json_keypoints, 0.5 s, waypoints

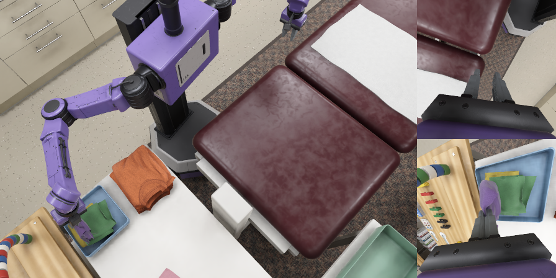R 147 -725 932, -6 -33 -94, 17 93 -33, 4. L 328 407 941, 1 0 -100, -100 0 -1, 30. Base. Camera 654 -547 2024, -26 30 -92, 80 60 -4
{"right": {"points": [154.0, -685.3, 1044.7, 144.9, -736.2, 935.7, 149.0, -713.5, 927.5]}, "left": {"points": [327.7, 407.1, 1061.3, 303.4, 407.5, 941.2, 353.3, 407.5, 941.5]}, "base": [0.0, 0.0, 0.000]}

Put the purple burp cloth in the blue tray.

{"right": {"points": [153.6, -687.3, 1018.0, 143.0, -746.5, 913.7, 146.2, -728.7, 905.2]}, "left": {"points": [327.9, 406.9, 1061.4, 303.5, 407.3, 941.3, 353.4, 407.3, 941.5]}}
